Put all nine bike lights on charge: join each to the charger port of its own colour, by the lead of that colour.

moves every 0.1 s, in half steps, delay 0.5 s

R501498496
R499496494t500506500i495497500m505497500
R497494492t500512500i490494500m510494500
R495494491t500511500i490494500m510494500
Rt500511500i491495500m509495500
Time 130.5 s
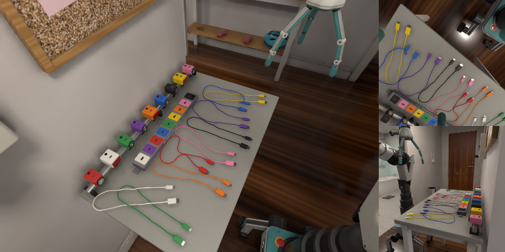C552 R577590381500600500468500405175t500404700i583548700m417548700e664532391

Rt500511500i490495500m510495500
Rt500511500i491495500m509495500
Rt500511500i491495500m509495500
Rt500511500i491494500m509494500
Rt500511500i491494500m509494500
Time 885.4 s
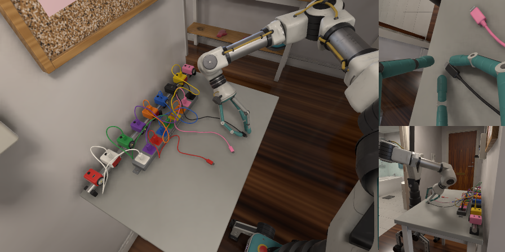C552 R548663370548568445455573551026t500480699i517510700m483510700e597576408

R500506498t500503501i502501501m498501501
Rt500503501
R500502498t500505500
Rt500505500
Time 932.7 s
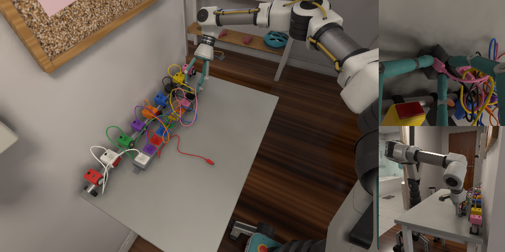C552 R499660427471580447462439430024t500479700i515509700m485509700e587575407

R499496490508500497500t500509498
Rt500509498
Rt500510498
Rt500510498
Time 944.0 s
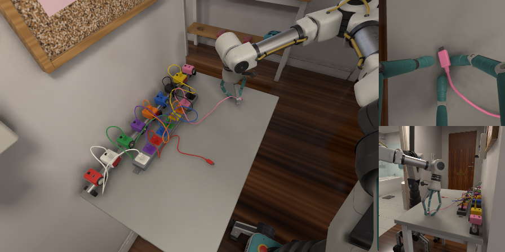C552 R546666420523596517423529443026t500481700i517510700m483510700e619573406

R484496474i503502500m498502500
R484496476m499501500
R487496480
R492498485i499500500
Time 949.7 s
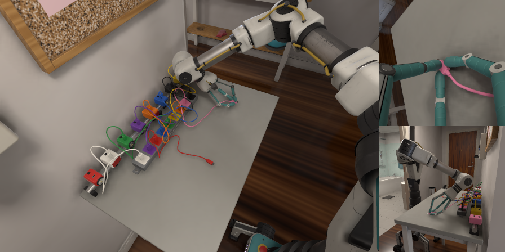C552 R543666416573568499432573501008t500494700i512504699m488504699e570573404

hold
hold
R500504498
R500500498t500509497i488501497m511502497
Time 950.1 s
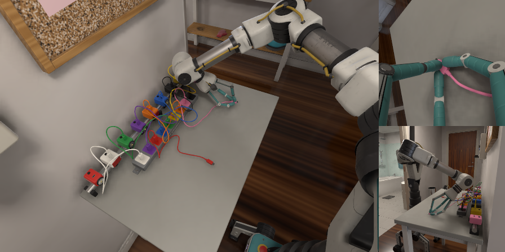C552 R542667416573568499432573502006t500494699i510501698m489501698e570574403

R500490498499496506500t500508497i489501497
R500480498500494512500
R498472498499488520500
R496468501500484524500t500503499
R493468505498478531500t500501500e562472511
R487470508497476535500e570476510
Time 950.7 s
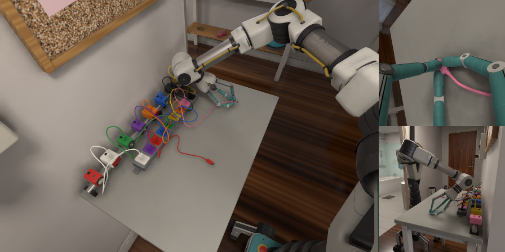C552 R542667416573568499432573501006t500494699i510501699m489501698e569574403

R483470511495474537500
R482472513495474537500i488498496
R482478515493474537500t500501500
R480482515491474538500
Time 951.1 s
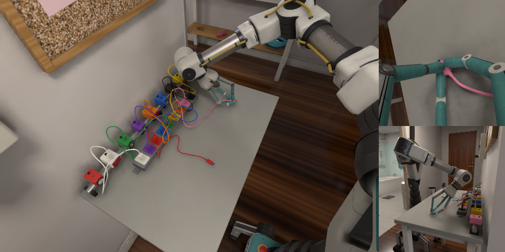C552 R541664416567575502426567497004t500498697i510504699m489505699e576571405

R478484515489474538500
R478484517489474536500i488499496
R476486518487474536500
R479488519485472537500
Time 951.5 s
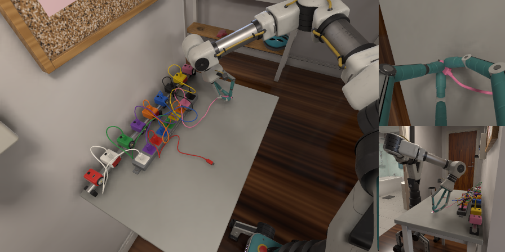C552 R537660419549587509415550483004t500498697i510504699m489505699e589567407

R477490520485472537500m512499497
R477492520483472535500t500500501
R477494520483474533500
R475496520481474533500
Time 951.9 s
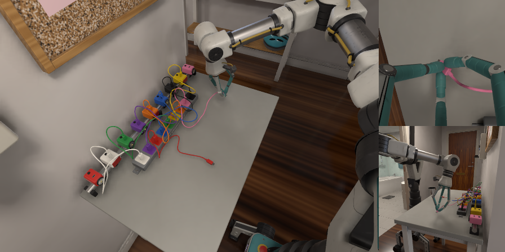C552 R532659422527596509410528467004t500498698i510504699m489505699e602568407

R477496520479474533500t500500499m512498496
R475496520478472531500
R475498520476472532500i487498496
R471500520476474530500t500499501
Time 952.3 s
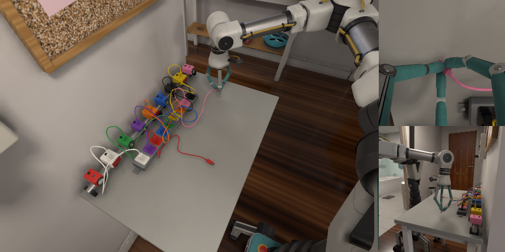C552 R526657425503600501414503449004t500498698i510505699m489505699e614571406

R471502520474474528500
R468500519474474528500
R470504518472472526500e433502510
R470504516471472524500
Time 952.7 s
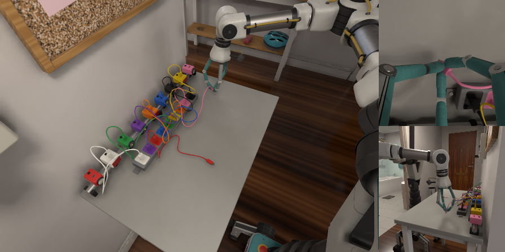C552 R521657428487599489423483439004t500498698i510505699m489505699e617572406

R468506517471474522500
R464506513471474522500
R458510506474478518500m513498496
R455514496482482515500
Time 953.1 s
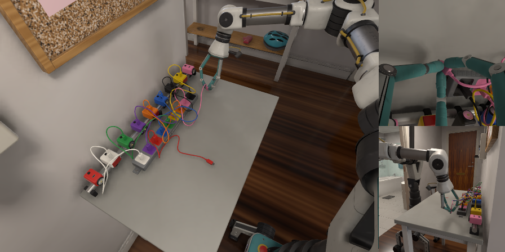C552 R515658431474592471438461432005t500497699i510505699m489505699e613573407

R460516486489490508500
R471514478
R483508478
R491504481
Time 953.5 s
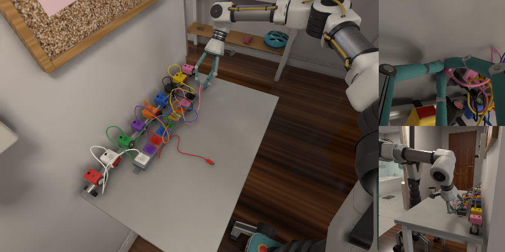C552 R509658433469581451455441432005t500497699i510505699m489505699e598575408

R496500486
R499498490
hold
hold
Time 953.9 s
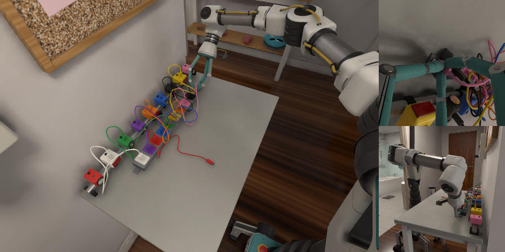C552 R502661431468574441465433435005t500497699i510505699m489505699e584580407

R496494488i491499497m510499497
R494492485i497500499m503500499
R494490485t500499500i500501500m500501500
R493488483i501502500m499502500
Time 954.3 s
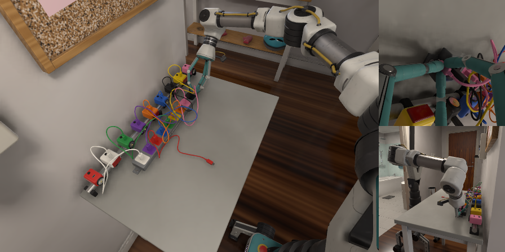C552 R500662429468574441464433435005t500496699i510504699m489505699e584580407

R493488483502500500500t500499499i501503500m498503500
R493486483506500497500t500500499i502502500m498502500
R493488481511500494500t500496499i504503500m496503500e500482502
R491488479515500492500t500494499i504503500m497503500
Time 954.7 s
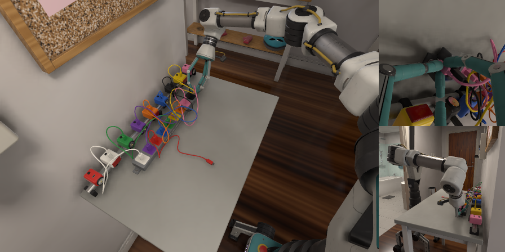C552 R500662429468574441464433435006t500495699i511503699m488503699e585580407

R491488479521500489500i501502500m500502500
R491490479524500486500t500498500m502500500
R493492481528500484500
R493494481528500484500t500503500i499500500
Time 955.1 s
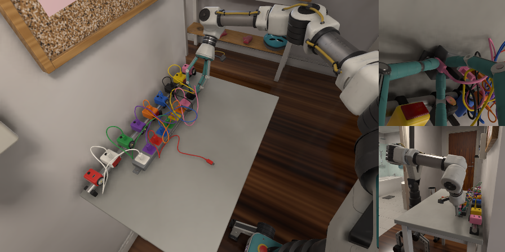C552 R499660428469577443463436433017t500487699i514506699m485507699e587578407

R493494483526500486500
R494496485524500486500t500506499
Rt500507499
Rt500508499
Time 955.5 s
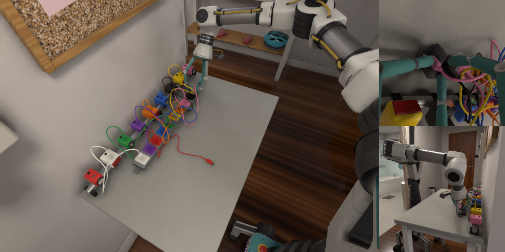C552 R499660426474584452460446426024t500479699i515508699m485508699e589574407

R499498492504500499500t500509499
Rt500510498
Rt500510498
Rt500510498
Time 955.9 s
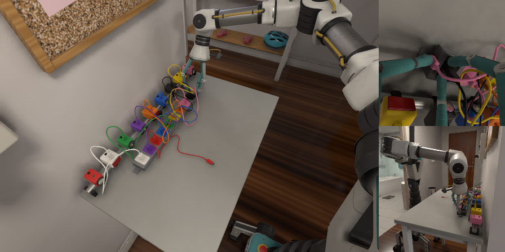C552 R498660425482592466456461419024t500478700i514508699m486508699e591570407

R497496490501500496500t500507498i498499499m502499499
R494494489506498489500t500512496i490494496m510494496
R492494487508498487500t500519493i481489492m519489492
Rt500528489i473484487m527485487
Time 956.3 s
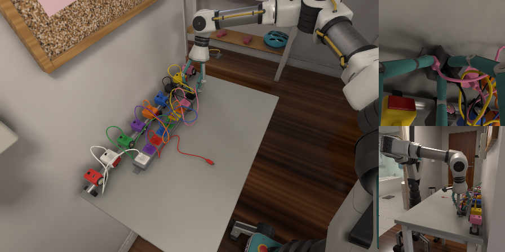C552 R498660426483593469455464418023t500480700i514508699m486508699e591569407

Rt500523492i484491493m516491493
R496494488t500522492
Ri484492493m516492493
Rt500524491i483491492m518491492
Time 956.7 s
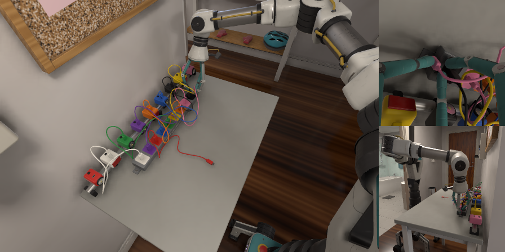C552 R498660426486595471454468417011t500482700i507504696m492504696e590569407

Rt500525491i482490491m519490491
R497494490t500526490i481489490m520489490
R499494490t500527489i479489489m521489489
R499494492t500528489i478488488m522488488
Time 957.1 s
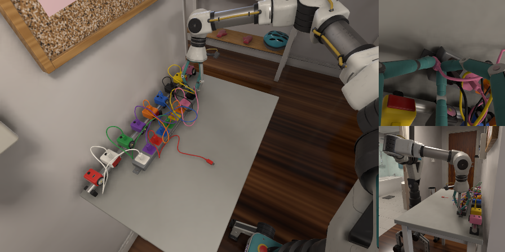C552 R498660426489596473453471416004t500483699i504502695m496502695e588568407

R499494494t500528489i477488488m523488488
R499494496t500528489i476487487m524487487
R502496498t500529488i475486486m525486486
R502496500
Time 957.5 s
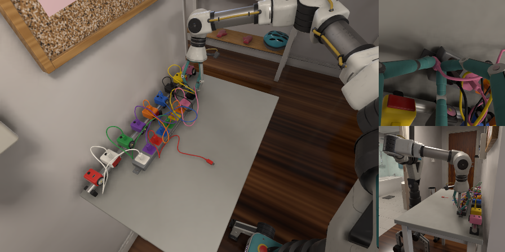C552 R498660426489596473453471416003t500484699i504501695m496501695e588568407

R504494501t500528489e492498499
R504492501
R505488503
R505484507
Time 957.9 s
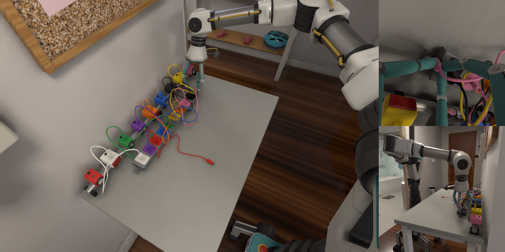C552 R499660426489596473454471416002t500485698i504502695m497502695e588568407

R507484507
hold
hold
hold
